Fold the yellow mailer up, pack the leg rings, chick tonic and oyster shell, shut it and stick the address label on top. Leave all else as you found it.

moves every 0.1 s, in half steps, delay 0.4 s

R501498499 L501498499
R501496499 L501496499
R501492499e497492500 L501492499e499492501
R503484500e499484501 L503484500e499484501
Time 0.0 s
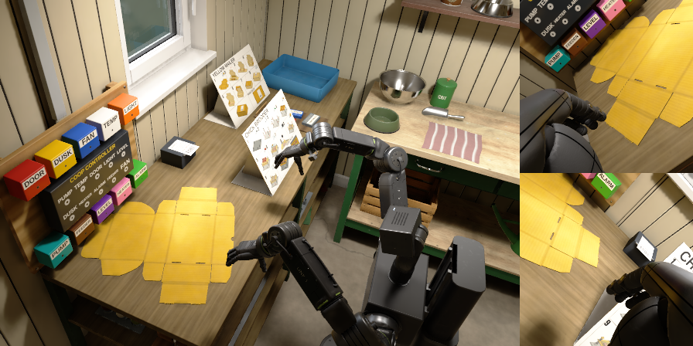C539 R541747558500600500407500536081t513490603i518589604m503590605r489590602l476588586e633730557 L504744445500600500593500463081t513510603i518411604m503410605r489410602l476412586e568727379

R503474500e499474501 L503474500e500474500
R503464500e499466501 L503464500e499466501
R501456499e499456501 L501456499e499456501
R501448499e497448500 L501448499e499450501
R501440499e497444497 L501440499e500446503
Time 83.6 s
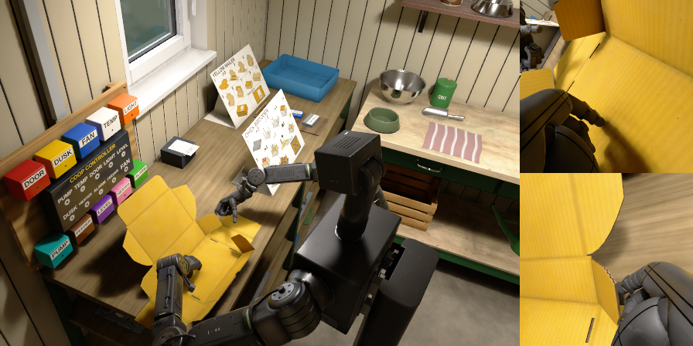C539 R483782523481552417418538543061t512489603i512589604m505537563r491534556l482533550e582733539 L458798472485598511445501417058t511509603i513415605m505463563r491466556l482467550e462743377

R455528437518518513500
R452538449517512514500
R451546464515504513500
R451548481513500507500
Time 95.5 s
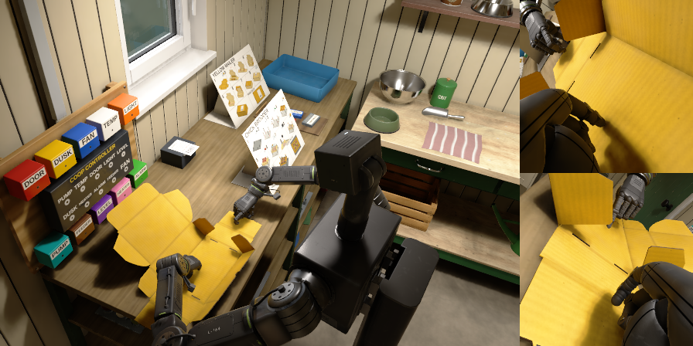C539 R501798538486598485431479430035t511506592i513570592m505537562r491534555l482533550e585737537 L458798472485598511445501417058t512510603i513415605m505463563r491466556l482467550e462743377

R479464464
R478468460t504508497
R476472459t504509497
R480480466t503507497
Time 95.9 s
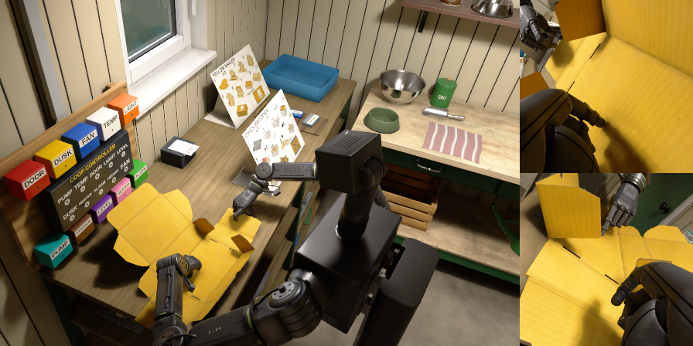C539 R500792536486598486431480430036t511505592i513570592m505537562r491534555l482533550e587734538 L458798472485598511445502417058t512510603i513416605m505463563r491466556l482467550e462743377

R496500493 Li503506501
R511518523
R524532541499500501500t501499500
R524540544t500498500
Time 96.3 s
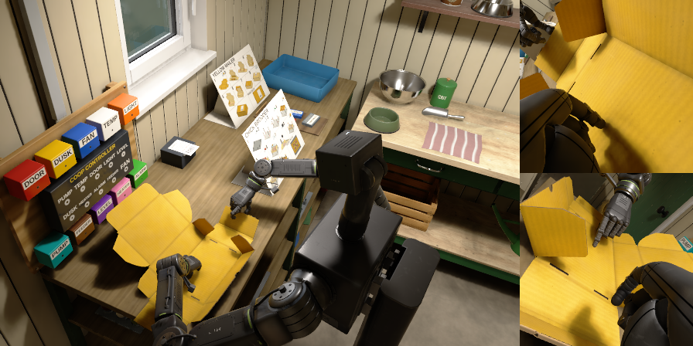C539 R497785532486598486431480430030t513511590i513570592m505537562r491534555l482533550e587732539 L458798472485598512445502417057t512509603i513417606m505463563r491466556l482467550e462743377

R521548538t499496501e496512496
R517552531t498495501 Li502508502
R513548521
R508536514
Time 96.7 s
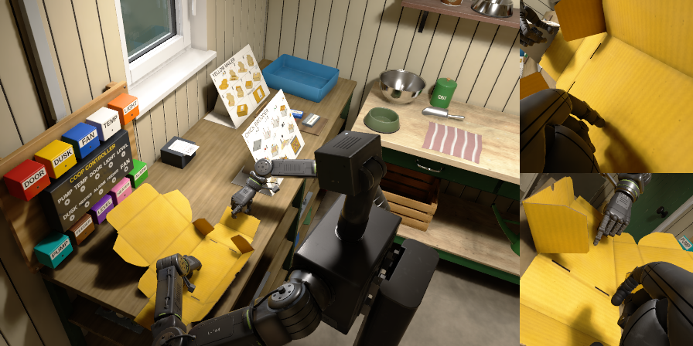C539 R499787535486598485432479430026t515514589i513570592m505537562r491534555l482533550e587733539 L458798472485598511445501417057t512509603i513416605m505463563r491466556l482467550e462743377

R504520507
hold
R500502500 Li502508502
hold
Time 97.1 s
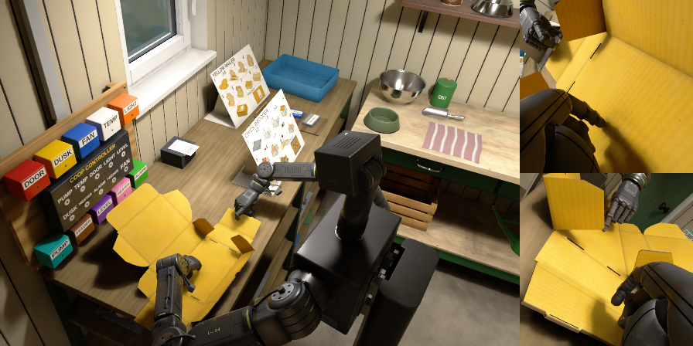C539 R502796540485598485432479430031t513510591i513570592m505537562r491534555l482533550e587735538 L458798472485598511445501417057t512509603i513416605m505463563r491466556l482467550e462743377

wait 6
Li502507501
hold
hold
hold
Li502508502
hold
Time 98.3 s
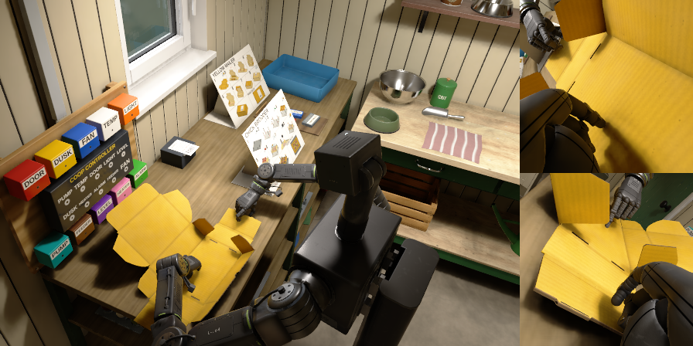C539 R502797541485598485431479430031t513509591i513570592m505537562r491534555l482533550e586736538 L458798472485598511445501417057t512509603i513416605m505463563r491466556l482467550e462743377

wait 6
R492502486
R485502473
R479498464
R479490464 Li502508502
R482474470
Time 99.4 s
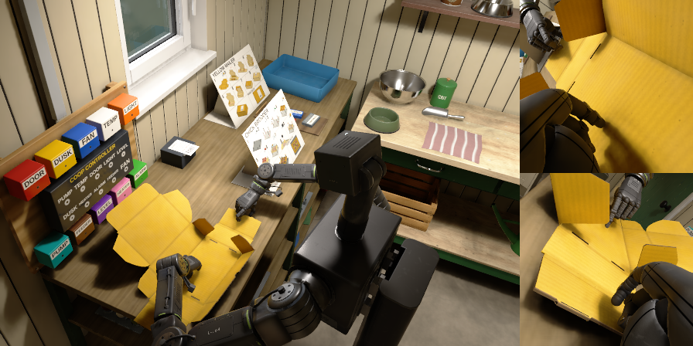C539 R502797541485598485431479430031t513509591i513570592m505537562r491534555l482533550e586736538 L458798472485598511445501417057t512509603i513416605m505463563r491466556l482467550e462743377

R485456473
R485442473
R483434469e504470513
R478432463
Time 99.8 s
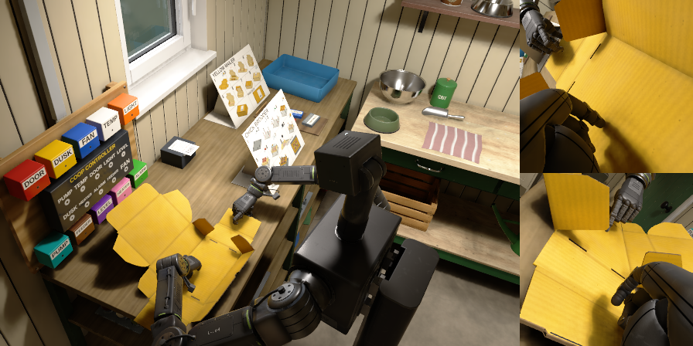C539 R499797535485598485431479430031t513509591i513570592m505537562r491534555l482533550e586737537 L458798472485598511445501417057t512509603i513416605m505463563r491466556l482467550e462743377

R475430455
R468434442
R462436433
R457446425
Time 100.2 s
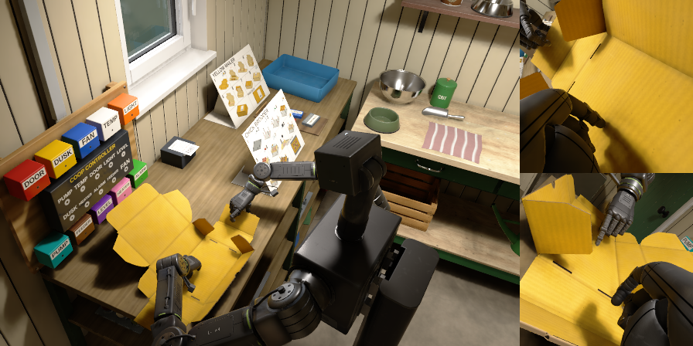C539 R497787531485598486431479430032t513509591i513570592m505537562r491534555l482533550e587733539 L458798472485598511445501417057t512509603i513416605m505463563r491466556l482467550e462743377

R454456419
R451468416
R451482413e448500495 Li502507501
R451492416e448502493
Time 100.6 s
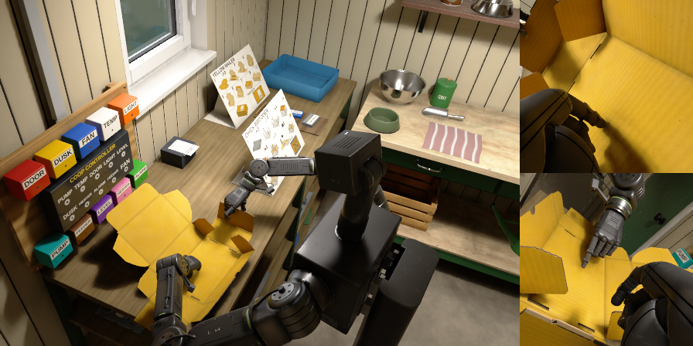C539 R491776521485598486431479430032t513509591i513570592m505537562r491534555l482533550e585729540 L458798472485598511445501417057t512509603i513416605m505463563r491466556l482467550e462743377

R461502429
R489498480
R521494538 Li502508502
R546496584
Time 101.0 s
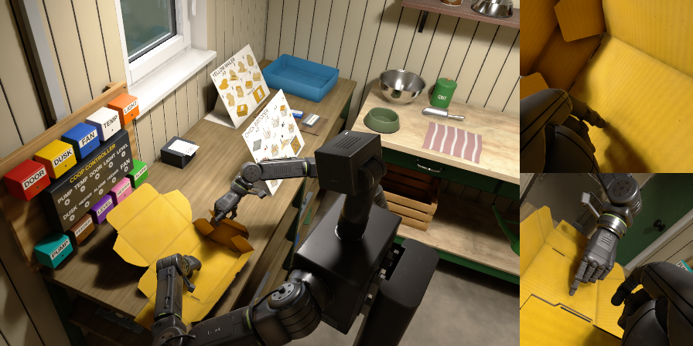C539 R483771507486598485431480430032t513509591i513570592m505537562r491534555l482533550e578729540 L458798472485598511445501417057t512509603i513416605m505463563r491466556l482467550e462743377

R557504604
R560510607
R559508605e552486507
R550504591e540486506
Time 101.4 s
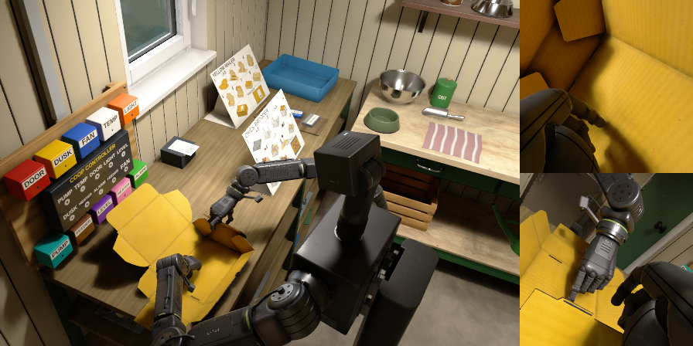C539 R482770505485598485431479430032t513509591i513570592m505537562r491534555l482533550e574729540 L458798472485598511445501417057t512509603i513416605m505463563r491466556l482467550e462743377

R539498571e528484506
R522498543
Li503508502
hold
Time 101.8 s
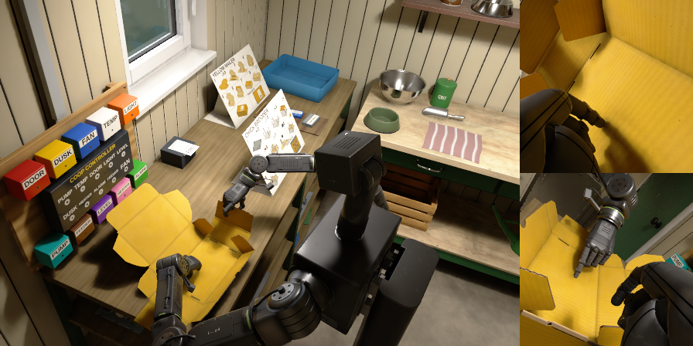C539 R492771523485598485432479430032t513509591i513570592m505537562r491534555l482533550e585728541 L458798472485598511445501417057t512509603i513416605m505463563r491466556l482467550e462743377

hold
hold
hold
hold
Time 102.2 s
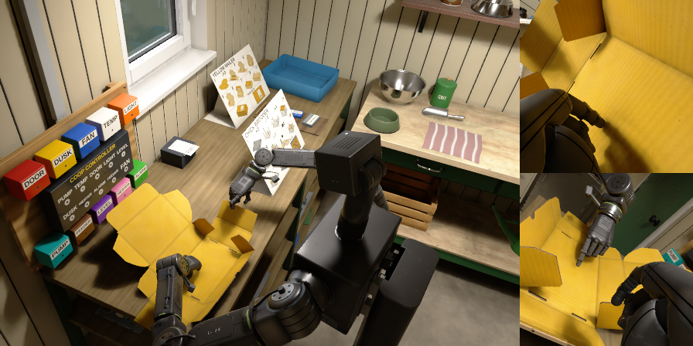C539 R496771530485598485432479430032t513509591i513570592m505537562r491534555l482533550e589726542 L458798472485598511445501417057t512509603i513416605m505463563r491466556l482467550e462743377

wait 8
Li502508502
hold
hold
hold
hold
hold
hold
Li502507501
hold
hold
hold
hold
Li502508502
hold
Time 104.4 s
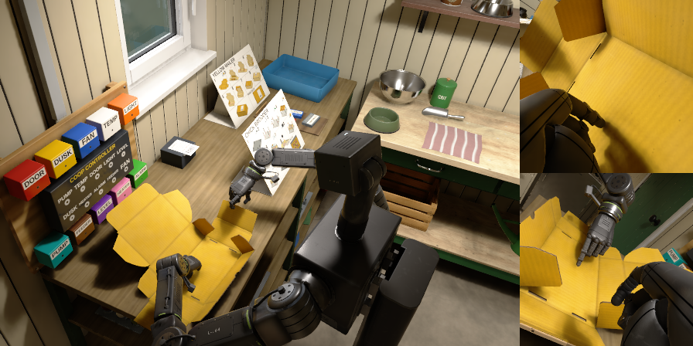C539 R496771530485598485431479430032t513509591i513570592m505537562r491534555l482533550e589725542 L458798472485598511445501417057t512509603i513416605m505463563r491466556l482467550e462743377

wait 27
R500480489499506501500t500499501i500502502
R502460476497512503500t500493507i500507508
R506446458493522507500t500490512i500512513
R507448442491530511500t500485512i500515510
R509466427490538513500t501487506i500511504
R509486418489542514500t500491501
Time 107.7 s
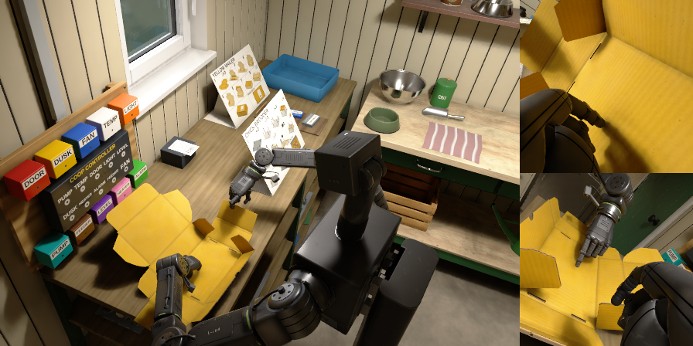C539 R496769529485598485430479431033t513509591i513571593m505537562r491534555l482533550e589725542 L458798472485598511445501417057t512509603i513416605m505463563r491466556l482467550e462743377

R511504414486542514500
R511514414486542517500
R511524411486542517500e531528486
R512532407486542517500e527566473
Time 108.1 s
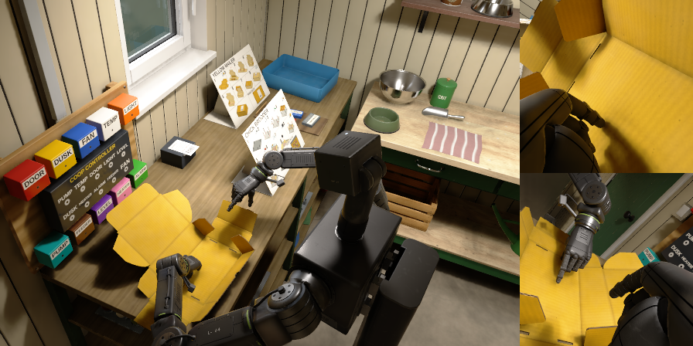C539 R497761520476596485421472446058t513492604i513589604m505537562r491534555l482533550e597722542 L458798472485598511445501417057t512509603i513416605m505463563r491466556l482467550e462743377

R509536407486542517500e524602456 Li503508502
R508540411486544517500e526630435
R506542415486546517500e526644413
R509546421486546517500e529646390
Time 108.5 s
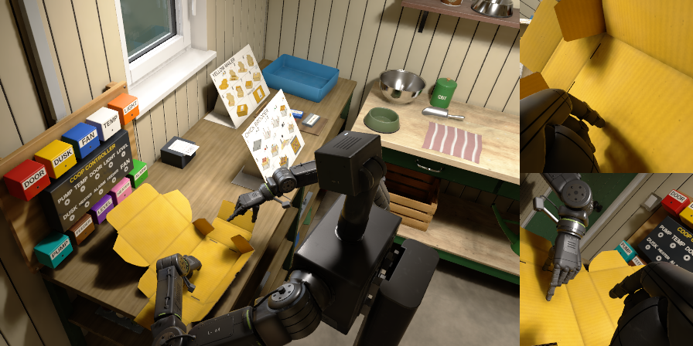C539 R499764505464592486413462469060t513490603i513587604m505537562r491534555l482533550e604722541 L458798472485598511445501417057t512509603i513416605m505463563r491466556l482467550e462743377

R505556436489540514500e528624388
R497564458493530510500e521596398
R480562486497516503500
R463548508500508494500
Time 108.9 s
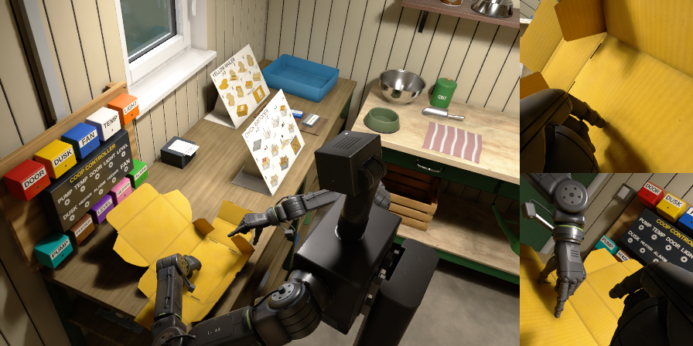C539 R500771490453587488413452495060t513490603i513587604m505537562r491534555l482533550e608741532 L458798472485598511445501417057t512509603i513416605m505463563r491466556l482467550e462743377

R456526518499502479500
R455510519496500465500
R460500517493500456500
R465500515493500453500
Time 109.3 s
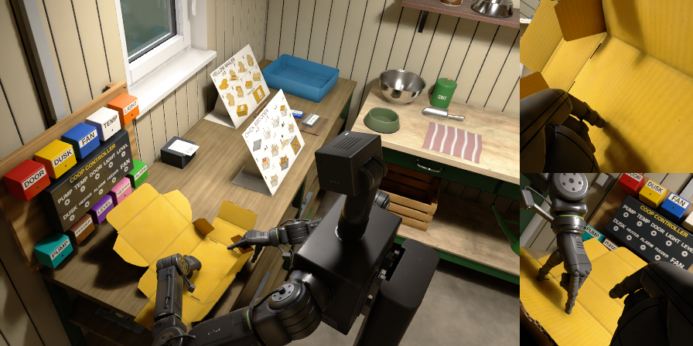C539 R499781483447584492416447511060t513490603i513587604m505537562r491534555l482533550e611759515 L458798472485598511445501416057t512509603i513416605m505463563r491466556l482467550e462743377

R467502512495500452500
R467504512495498452500t499501500e404472530
R466508514493498450500e404470525
R469510514493498450500e408470518
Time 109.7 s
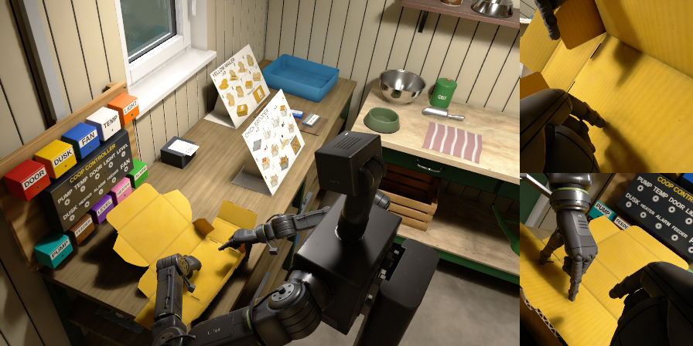C539 R492783486463593491407465513061t513489603i513587604m505537562r491534555l482533550e599759520 L458798472485598511445501417057t512509603i513416605m505463563r491466556l482467550e462743377

R476520510492500455500e419472512
R486528506489500457500t499502501e433470512
R501536496486502460500t500503501e449470514
R514540489486502463500e465474512
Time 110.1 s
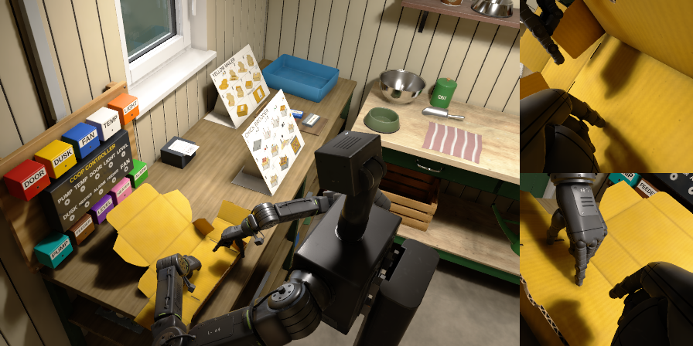C539 R488784488491599487401493513062t513488603i513587604m505537562r491534555l482533550e583755525 L458798472485598511445501416057t512509603i513416605m505463563r491466556l482467550e462743377

R518540487489502472500t500504501e476476513
R518536490492502480500e484478513
R510530496494502489500t499502500e490482510
R504524499497500494500e494486508
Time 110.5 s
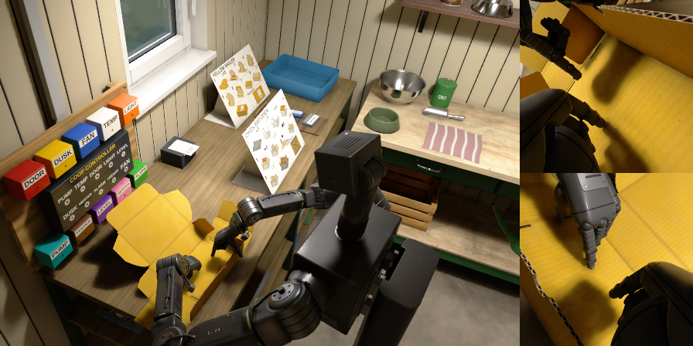C539 R487789488516597480403519513062t513488603i513587604m505537562r491534555l482533550e571750527 L458798472485598511445501417057t512509603i513416605m505463563r491466556l482467550e462743377

hold
Rt499502500 Li502509502
Ri500503499
Rt499502500
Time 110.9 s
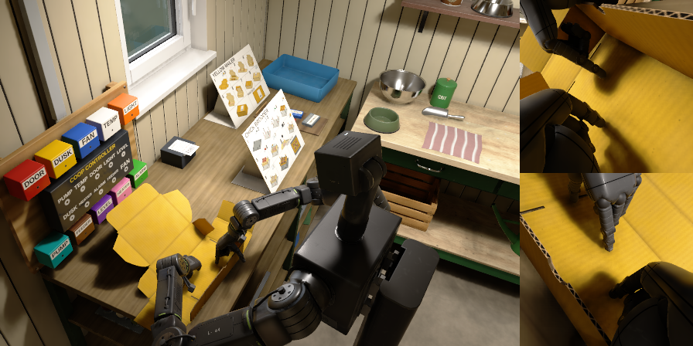C539 R490794486527593476406530513059t513490603i513587604m505537562r491534555l482533550e568746529 L458798472485598511445501416057t512509603i513416605m505463563r491466556l482467550e462743377

Ri500504499
hold
Ri500504498
Rt500501500i500505498
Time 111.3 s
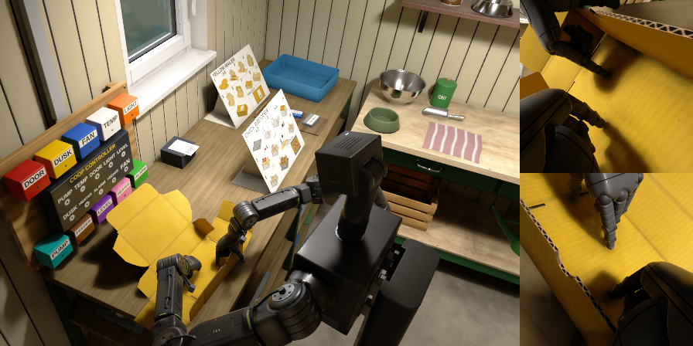C539 R490795487526593476405530513057t513493603i513587605m505537562r491534555l482533550e567745530 L458798472485598511445501417056t512509603i512416605m505463563r491466556l482467550e462743377

Li503508502
Ri500506498
hold
Ri501507497
hold
Li504508502
Ri500507497
hold
Rt499500500
hold
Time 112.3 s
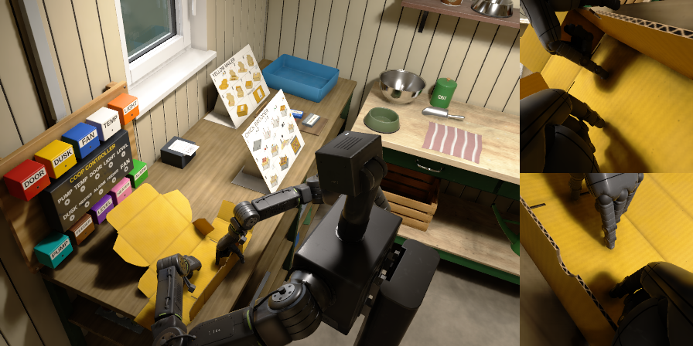C539 R490795486526593476405530513056t513494603i513588604m505537562r491534555l482533550e567745530 L458798472485598511445501416056t512509603i513416605m505463563r491466556l482467550e462743377

Ri500508497
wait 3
R499510501 L499518496
L499502493497498497500i504507501
Rt500499500 L499482490500494494500e493486484
Ri500507497 L499454484506486492500i503507502
L497428480511480489500t500501500i501503501
Rt500501500 L499426476514474486500t497503500i497492498
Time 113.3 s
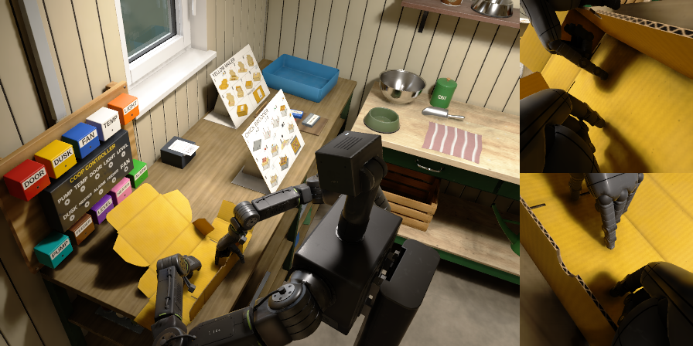C539 R490795486526593476405530513057t513494603i513589604m505537562r491534555l482533550e568745530 L458798472485598511445501416056t512509603i513416605m505463563r491466556l482467550e462743377

Ri500508497 L499440473517470480500t497504500i497490497
L497458472519466479500i497491497
Rt499500500i500507497 L495466469521464479500i499495499
L496472467521464479500
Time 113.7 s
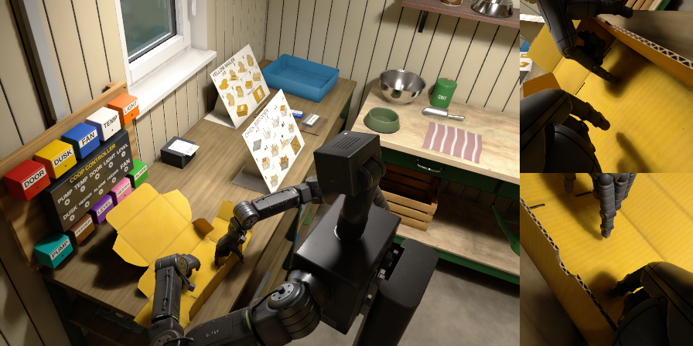C539 R490795487526594476405529513057t514493603i513589604m505537562r491534555l482533550e568745530 L458792470488598513451505413051t516507603i516422607m505463563r491466556l482467550e461740373

Ri500504498 L497474466523464478500
Ri500503498 L499474467523462478500
Ri500502499 L499476467523462478500
Ri499502499 L500478469521464479500
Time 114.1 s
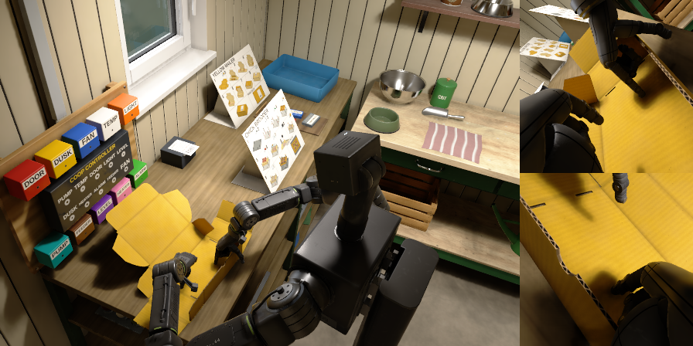C539 R490795487526593476405530513058t514494603i513592603m505537562r491534555l482533550e568745530 L457783465496598522469519407061t513511603i513412604m505463563r491466556l482467550e462738362

Rt499500500 L500482469521464479500
Ri499502499 L500484469521464479500
Ri500501499 L499486467523462478500
L500488469523464478500
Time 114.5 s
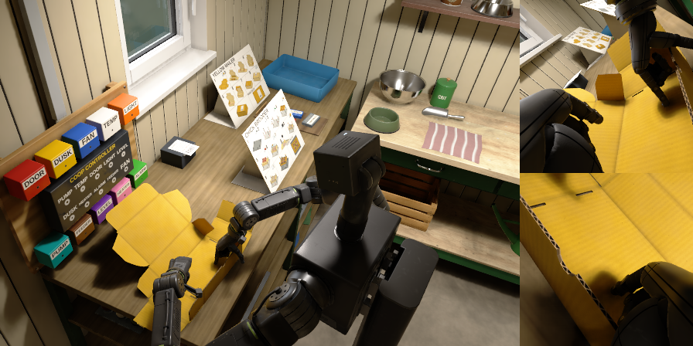C539 R490795487526593476405530513058t513493603i513591603m505537562r491534555l482533550e568745530 L457778460502594534494534406061t513511603i513411604m505463563r491466556l482467550e466737351

Ri499500500 L502492470523464478500
L502494470521464479500
L500498469521462479500
Ri499499500 L500498469521462479500
